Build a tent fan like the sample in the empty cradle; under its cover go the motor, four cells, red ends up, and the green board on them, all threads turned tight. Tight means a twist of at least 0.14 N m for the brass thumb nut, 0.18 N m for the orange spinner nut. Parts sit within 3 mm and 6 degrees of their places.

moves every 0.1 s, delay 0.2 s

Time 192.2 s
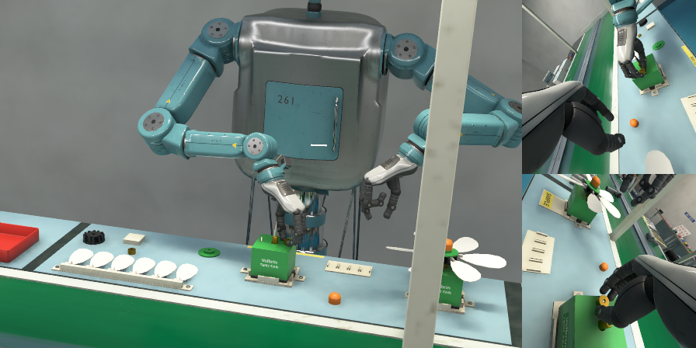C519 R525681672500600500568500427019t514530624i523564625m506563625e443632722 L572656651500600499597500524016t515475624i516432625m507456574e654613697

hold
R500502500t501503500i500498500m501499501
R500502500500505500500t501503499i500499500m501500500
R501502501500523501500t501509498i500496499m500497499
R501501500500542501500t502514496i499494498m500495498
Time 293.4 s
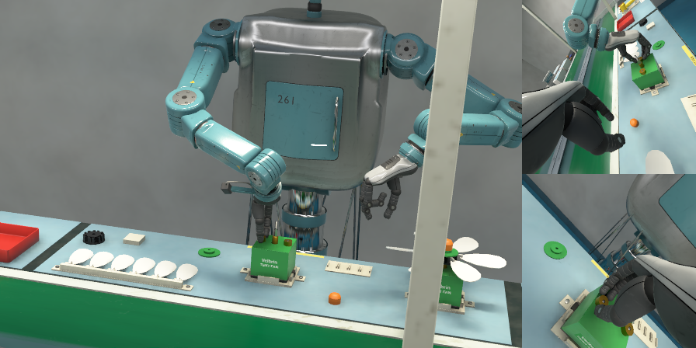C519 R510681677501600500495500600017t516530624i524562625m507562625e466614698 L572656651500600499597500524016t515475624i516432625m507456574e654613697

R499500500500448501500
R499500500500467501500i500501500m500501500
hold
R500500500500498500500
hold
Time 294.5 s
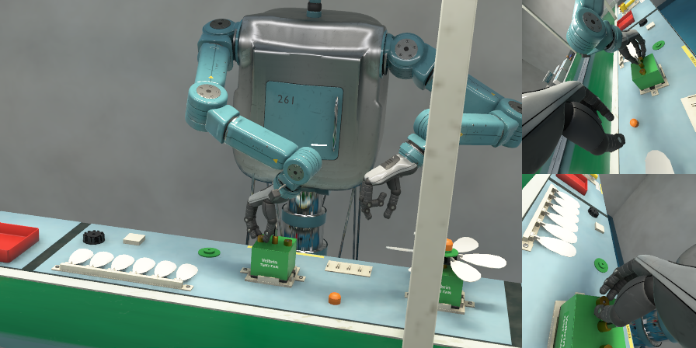C519 R510682676500600500436500577016t516531624i524562625m507562625e474612696 L572656651500600499597500524016t515475624i516432625m507456574e654613697

R499500501500555500500t502515495i499494498m499494498
R499500501500556500500
R500500501500556500500t503515495
R500500501500556499500e455511519
R501500501500553499500
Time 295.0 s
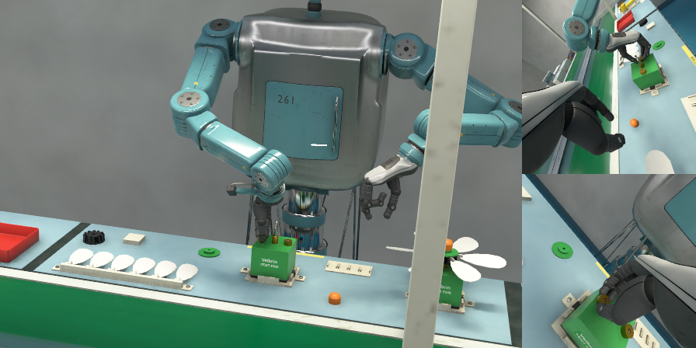C519 R510682676499600500525501597010t515534623i523560624m505560624e459618702 L572656651500600499597500524016t515475624i516432625m507456574e654613697

R501499501500534499500
hold
R501500500500502500500
hold
hold
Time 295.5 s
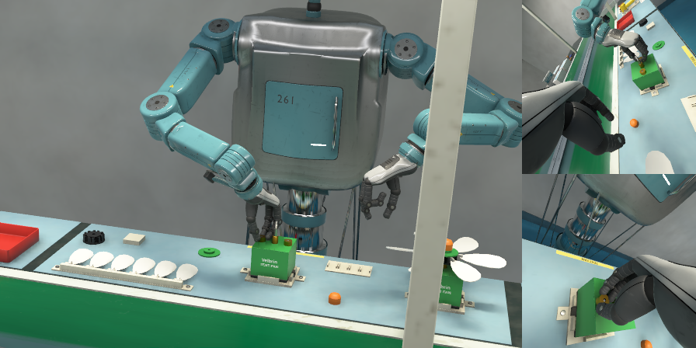C519 R510682676500600500575501566010t515534623i523560624m505559624e448621709 L572656651500600499597500524016t515475624i516432625m507456574e654613697

R501499501t502513495
R501498501500496500500t501506498i500497499m500498499
R501498501500478500500t500499500i500501500m500501500
R501499500500457500500t500499500
R500499500500447500500t500499500i500502500m500502500
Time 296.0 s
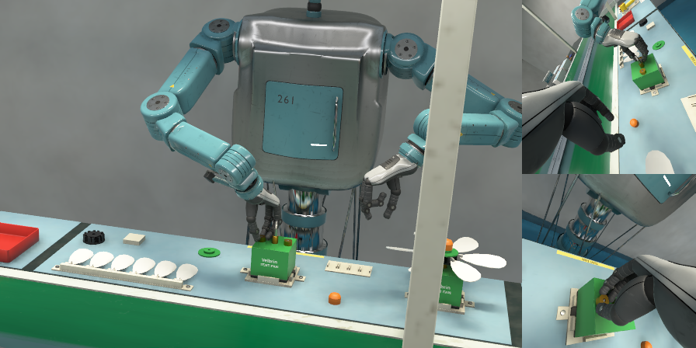C519 R510682676500600499567501574012t515533623i524561624m505560624e450620707 L572656651500600499597500524016t515475624i516432625m507456574e654613697

R500499500500444500500
R499500500500444501500e538486485
R499500500500444501500i500499500
R499500500500444501500t499502500
R500499500500448501500
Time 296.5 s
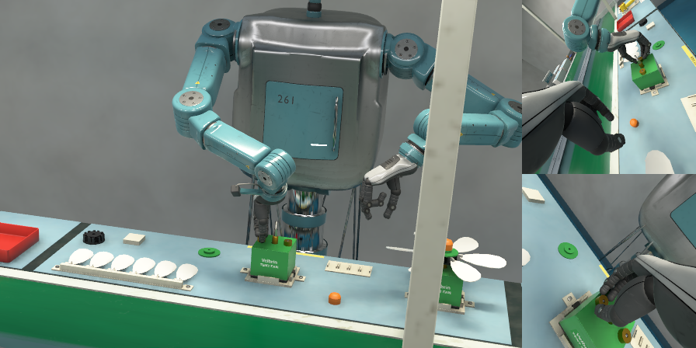C519 R510682676500600500475501597016t516531624i524562624m505562624e470614698 L572656651500600499597500524016t515475624i516432625m507456574e654613697

R500499500500467501500t499502499
R499500500500487500500t499502499
Rt499502499
hold
Rt500503499
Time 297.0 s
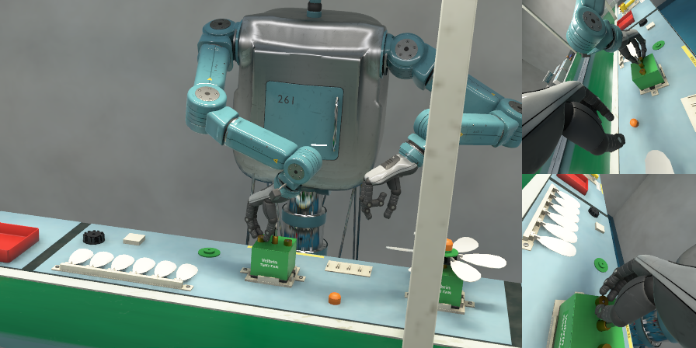C519 R510681676500600500432500573015t514531623i524561624m505562624e474612696 L572656651500600499597500524016t515475624i516432625m507456574e654613697

Rt501499501i500501501m501501501
R500501500t501503500m501500501
R500502501500513500500t502509498i499497499m501497499
R500501501500534500500t502516495i499494498m500494497e493503501
R499501501500549500500t502516495i499494498m500494497e485499500
R499500500500555500500t502516495i499494498m499495498
R500500501501556500500
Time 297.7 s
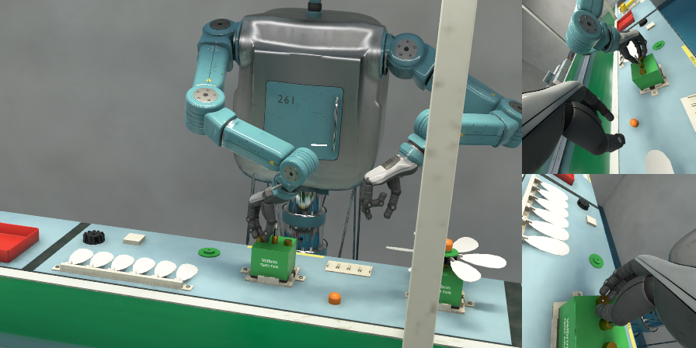C519 R510682676500600499457501590012t514533623i523561624m506560624e471613697 L572656651500600499597500524016t515475624i516432625m507456574e654613697

R500500501501556500500t503515495i499493498e462509511
R500500501500556500500
R501500501500556500500
R501500501500544499500
R501500501501523499500
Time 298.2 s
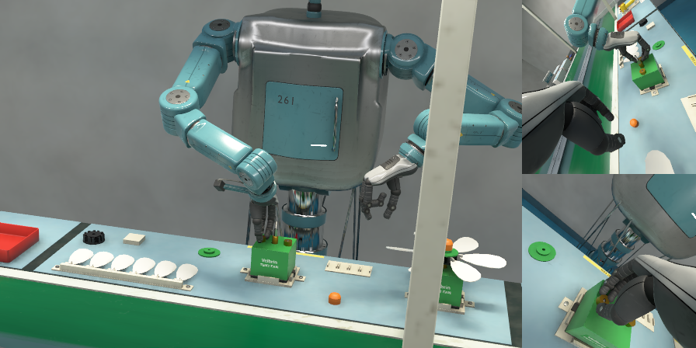C519 R510682676499600499553501585011t514534623i524560625m506560624e452617704 L572656651500600499597500524016t515475624i516432625m507456574e654613697

hold
R501500500500501499500
hold
hold
hold
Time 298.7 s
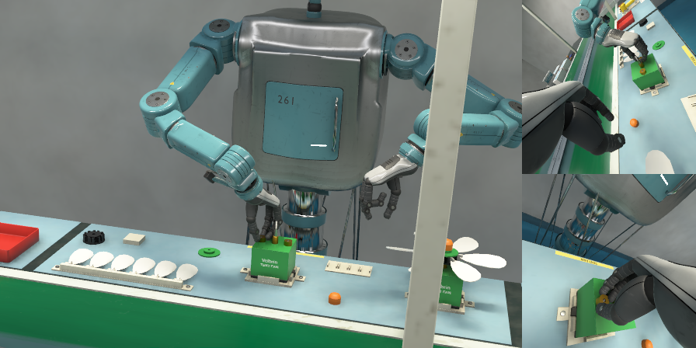C519 R510682676500600500576500565011t515534623i524560625m505559624e447619708 L572656651500600499597500524016t515475624i516432625m507456574e654613697

R501499501t501510497i499495499m500497499
R501498501500496500500t500503500i500499500m500499500
R500499501500477500500t500499500i500501500m500501500
R500500501500457500500t500499500i500502500m500501500
R500500500500447501500m500502500
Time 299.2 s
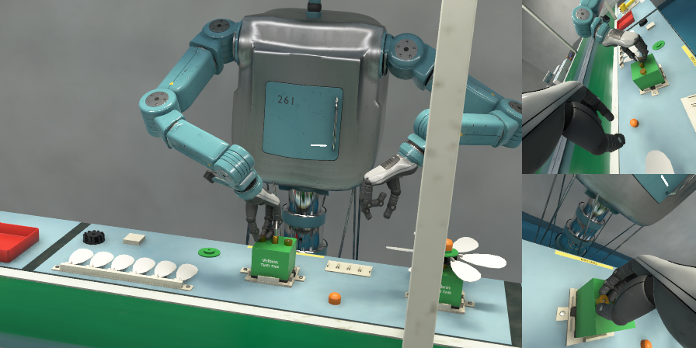C519 R510682676500600500572500569012t515533624i524560625m505560624e450618706 L572656651500600499597500524016t515475624i516432625m507456574e654613697

R500499500500444501500i500501500
R500499500500444500500
R500499500500444500500t499501499e533488490
R500500500500444501500
R499500500500447501500t499502499
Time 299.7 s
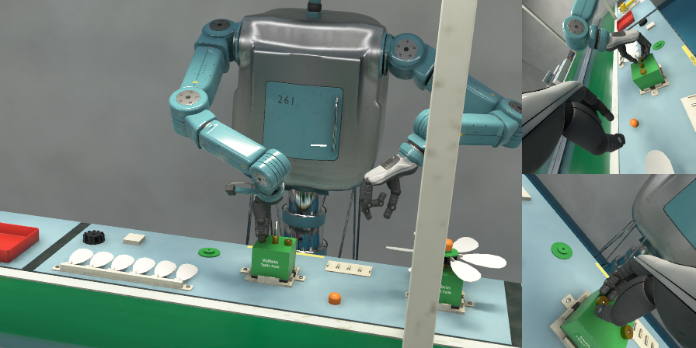C519 R510681677501600500486500599016t515531624i524562625m505562624e469613697 L572656651500600499597500524016t515475624i516432625m507456574e654613697

R500500500500466500500
Rt500503499
R499500500500498500500t500503499
hold
hold
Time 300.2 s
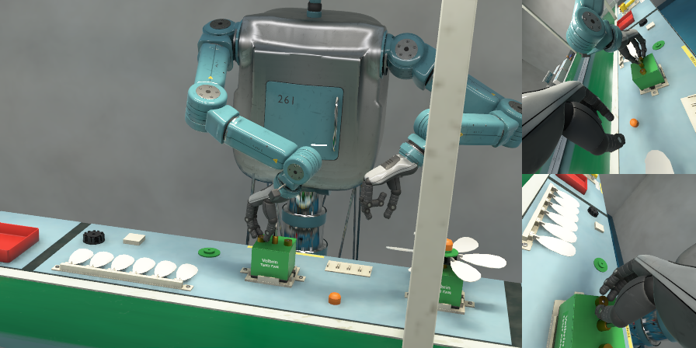C519 R510681676500600500432500574016t515531623i524562625m505562624e474611696 L572656651500600499597500524016t515475624i516432625m507456574e654613697

R500500500
hold
Rt500503500
hold
Rt501498501i500499500m501500501
R500501500t501500500i500501500m501501501
R500502500499504500500t501506499i500498500m501498500
R500501500499522500500t501513497i499495499m500495498
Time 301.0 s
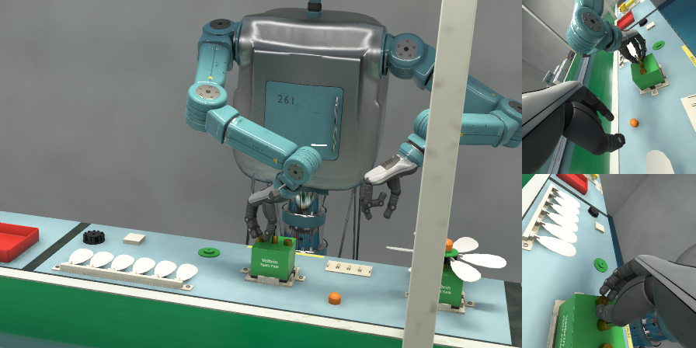C519 R510681676500600500432500574016t515531624i524562625m506562625e474611696 L572656651500600499597500524016t515475624i516432625m507456574e654613697

R500501501500542500500t502516495i499493498m499493497e489506503
R499501501501553500500e481504503
R500500501500556500500t502516495i499492498m500494498
R500500501500556500500
R500500501501556500500
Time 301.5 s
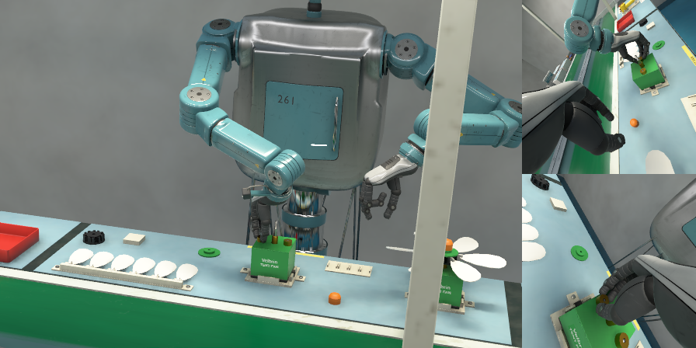C519 R510682676500600499496501600011t514534623i524561625m506560624e467613698 L572656651500600499597500524016t515475624i516432625m507456574e654613697

R500500501501556499500t504516495
R501500500500552499500t505515495
R501500500500534499500t506514496i499495498m499495498
Rt506513496
R501500501t506512496i498496498m500496498
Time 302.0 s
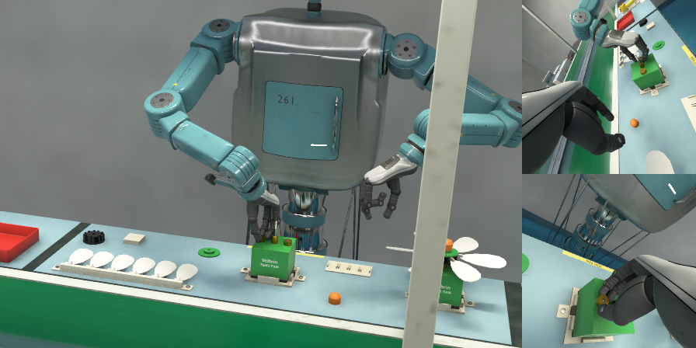C519 R510682676500600500574500567011t512534623i524559625m506560624e448619708 L572656651500600499597500524016t515475624i516432625m507456574e654613697

R501500501500500500500t506511497m500497499
Rt505512497
Rt505514495i499494498m500495498
Rt502507498i500497499m500497499
R501499501500499500500t499500500i501500500m500499500
R501499501500487500500t500499500i500501500m500501500
R500499500500467500500t500499500i499502500m500502500
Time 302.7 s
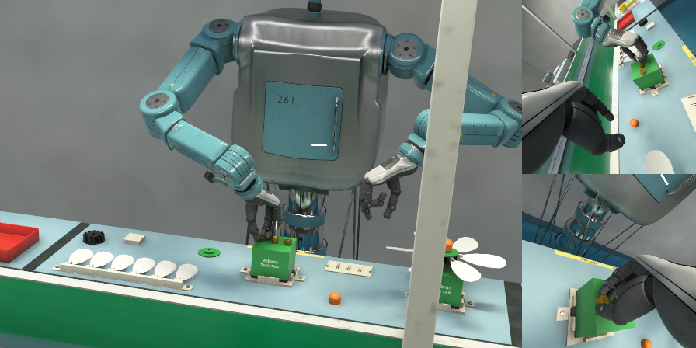C519 R510682676500600500576500565012t514533624i524560625m506560625e447620708 L572656651500600499597500524016t515475624i516432625m507456574e654613697

R500500500500452500500t500499500i499502500m500503500e539488478
R500499500500446500500
R500499500500445501500t500500499m500501500
R499499500499445501500
R499500500499446500500t500501499e528488491
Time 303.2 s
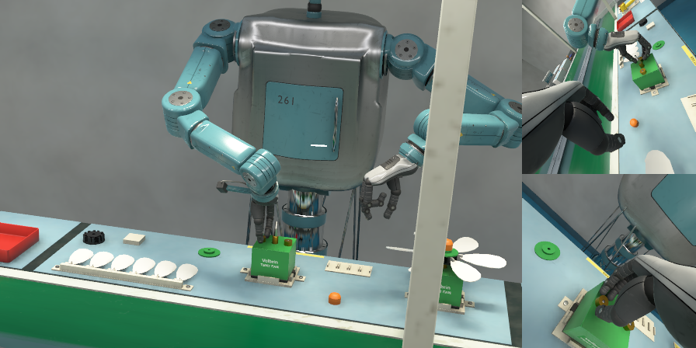C519 R510681677500600500507500600017t514530624i523562625m506563625e465615699 L572656651500600499597500524016t515475624i516432625m507456574e654613697

R499500499500446500500
R500500500500457501500
R500500500500478501500
hold
Rt500502500
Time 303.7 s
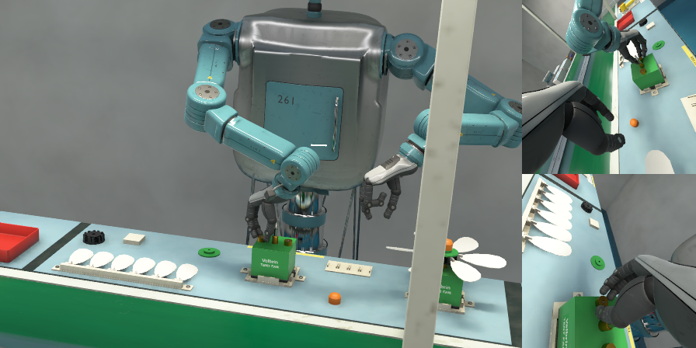C519 R510682677500600500435500576017t514530623i523562625m506563625e474611696 L572656651500600499597500524016t515475624i516432625m507456574e654613697

hold
Rt501498501i501500501m500498501
Rt502500500i500501500m501500500
R500501500500504500500t502506499i500498500m500498499
R500501500500521500500t502514496i499494498m500494497
R500501500500539500500t502517495i499492498m499492497
R500501501500549500500
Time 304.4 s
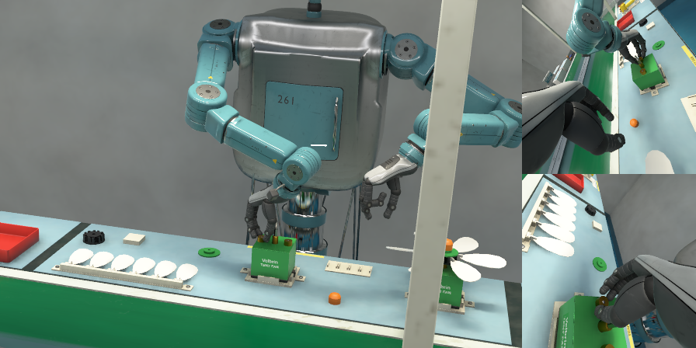C519 R510682676500600500438500579015t515531623i523561625m506561624e474612696 L572656651500600499597500524016t515475624i516432625m507456574e654613697

R500500501500551499500t503515496
R500500500500551500500t505515496
R499501500500551500500i499493498
R499501501500551500500t508514495
R500501501500547499500e461510519
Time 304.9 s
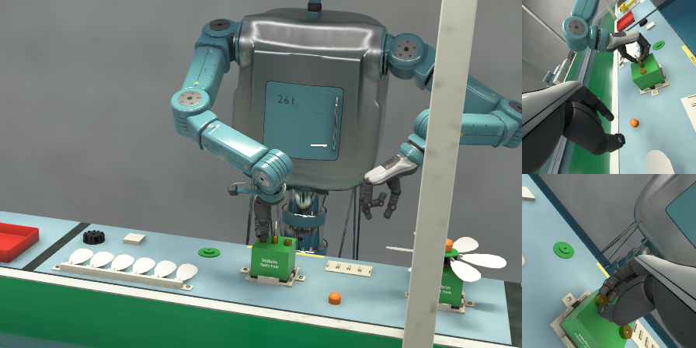C519 R510682676499600500521501598009t511535623i524560625m506558624e461618701 L572656651500600499597500524016t515475624i516432625m507456574e654613697

R501501501500530499500t508512496i498495498
R501501500500512499500
hold
Rt509513496i498494498m500493497
R501502501500500500500
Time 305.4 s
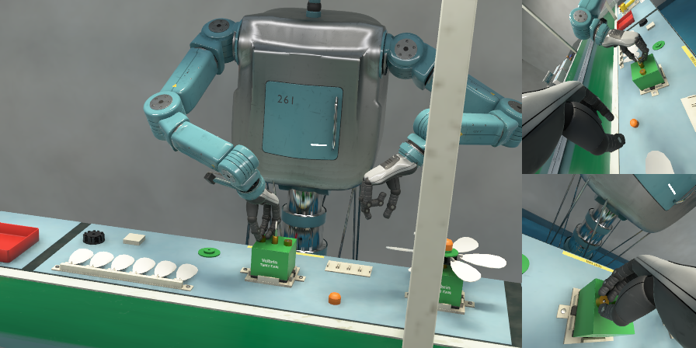C519 R510681676500600500568500573009t511535623i524559625m506560624e450620707 L572656651500600499597500524016t515475624i516432625m507456574e654613697

R500502501
hold
Rt504507498i499496498m500498499
R500501501t499500500i501500500m500501500
R500501501500488500500t500499500i500501500
R499501501500469500500t500499500i500502500m500502500
R499501501500455500500t501499500
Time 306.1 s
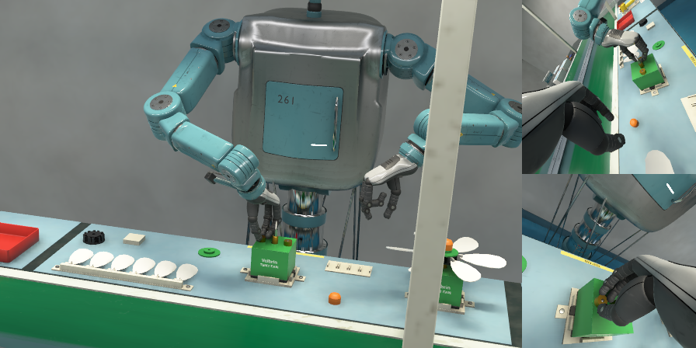C519 R510681676500600500564500577012t512533623i524561625m506559624e451620706 L572656651500600499597500524016t515475624i516432625m507456574e654613697

R500500500500450501500
R500500500500449501500i500501500m500501500e536487485
R500500500500449500500
R500500500500449500500
R500499500500450500500t500502499
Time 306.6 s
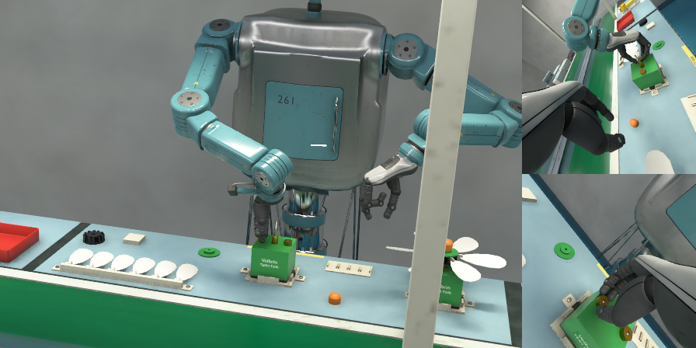C519 R510682676500600500483500599016t513531623i524563625m506561624e468615698 L572656651500600499597500524016t515475624i516432625m507456574e654613697

R500499500500461500500
R500500500500480500500
hold
hold
R500501501t502497501m500500501
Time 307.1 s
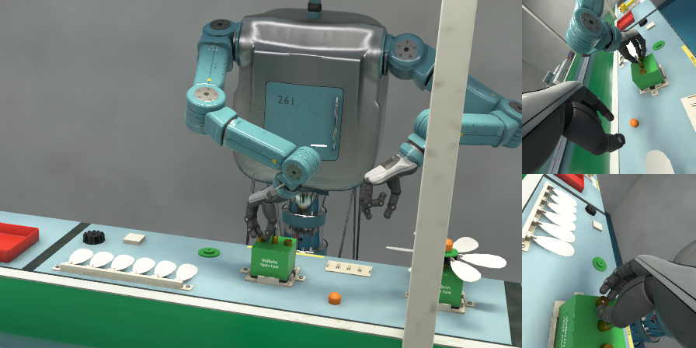C519 R510681676500600500434500575016t513531623i524563625m506562624e474612696 L572656651500600499597500524016t515475624i516432625m507456574e654613697

R500502501500504501500t502499501i500501500m500502501
R500502501500521501500t502505500i499498500m500499500e497502502
R500501500500539500500t502513497i499495499m500496498e490500501
R500500500500549500500t502516495i499493498m500493497e482499501
R500500500500551500500m500495498
